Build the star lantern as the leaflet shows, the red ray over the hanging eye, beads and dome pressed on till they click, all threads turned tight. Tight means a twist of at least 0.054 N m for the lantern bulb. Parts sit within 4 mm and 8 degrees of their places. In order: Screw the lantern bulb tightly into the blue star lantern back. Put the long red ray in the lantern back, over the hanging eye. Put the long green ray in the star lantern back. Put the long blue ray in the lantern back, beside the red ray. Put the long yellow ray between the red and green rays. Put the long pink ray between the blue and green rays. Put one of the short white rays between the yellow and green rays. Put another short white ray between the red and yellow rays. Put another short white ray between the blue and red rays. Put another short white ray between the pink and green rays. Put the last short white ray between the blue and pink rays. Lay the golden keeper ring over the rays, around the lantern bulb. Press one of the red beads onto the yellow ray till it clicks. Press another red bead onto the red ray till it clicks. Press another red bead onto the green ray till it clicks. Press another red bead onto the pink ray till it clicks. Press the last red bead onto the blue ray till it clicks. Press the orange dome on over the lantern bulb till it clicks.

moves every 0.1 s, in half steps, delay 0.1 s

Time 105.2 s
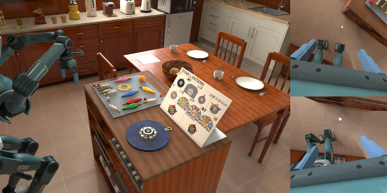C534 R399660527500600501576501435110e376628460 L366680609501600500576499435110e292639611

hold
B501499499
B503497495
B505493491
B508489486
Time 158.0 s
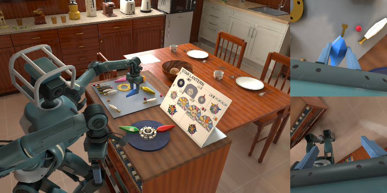C534 R466660380500600501499501400110e400628356 L490708572501600501582500443037e423677599

L535500404498462499500
L533500403498462499500
L533500403500462500500e566484462
L533500403500462500500e566482458
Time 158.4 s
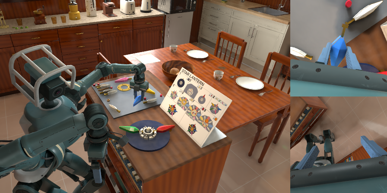C534 R466660380500600501499501400110e400628356 L497708550500600501595500469037e438675592

L533500403500462500500
L535500404500462500500
L535500404499462498500
L533500403499462498500
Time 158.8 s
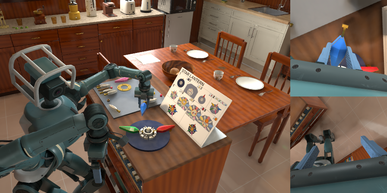C534 R466660380500600501499501400110e400628356 L505708529500600500600500498037e453672580

L533500403501462498500
L535500404500462500500
L535500404498462499500e546486423
L533500403499462498500e541484420
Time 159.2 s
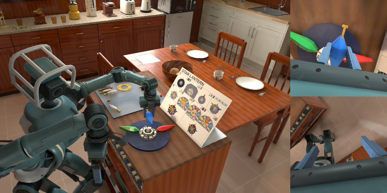C534 R466660380500600501499501400110e400628356 L512709507499600500596501527037e465670563

L533498403501464498500
L533500403501464498500
L531502409501464498500
L528504423499468498500
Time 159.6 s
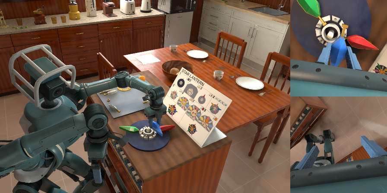C534 R466660380500600501499501400110e400628356 L520709486499600500585500553037e473667542

L523508438499476498500
L516510459500484500500
L509508475500490500500
L505504489
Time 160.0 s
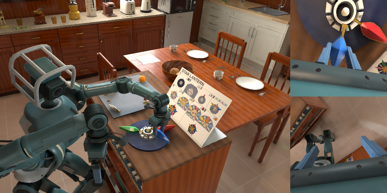C534 R466660380500600501499501400110e400628356 L523710475500600500576500564037e474668531

hold
hold
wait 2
L500512500
L500526500
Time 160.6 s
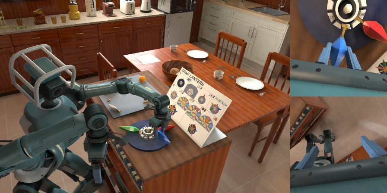C534 R466660380500600501499501400110e400628356 L524711475500600500576500565037e475669531

L500534500
L498536499
L498532501
L499524502
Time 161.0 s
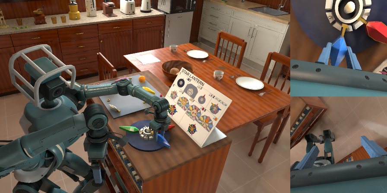C534 R466660380500600501499501400110e400628356 L523718475500600500576500565037e475672532

L500518500
L500516500
L500512500
L500508500
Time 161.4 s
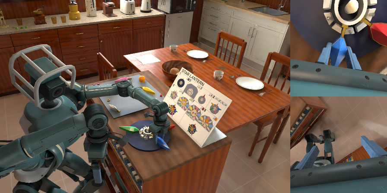C534 R466660380500600501499501400110e400628356 L523722475500600500576500565037e475674533

L500504500
hold
hold
L500502500500500500515
hold
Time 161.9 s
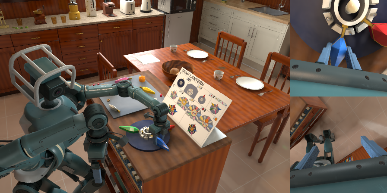C534 R466660380500600501499501400110e400628356 L523723475500600500576500565037e475674533

hold
hold
hold
hold
L500490500
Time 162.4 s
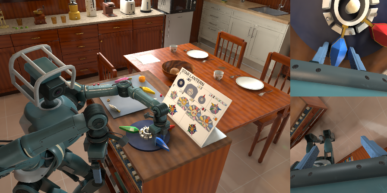C534 R466660380500600501499501400110e400628356 L523723475500600500576500565052e475674533

L500478500
L499458502
L498446508
L496450522
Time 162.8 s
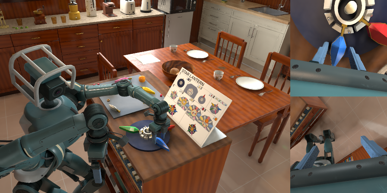C534 R466660380500600501499501400110e400628356 L523716476500600500576500565052e475670533

L496462538500498500500
L494478561500496500500
L491492578
L490498590500496500500
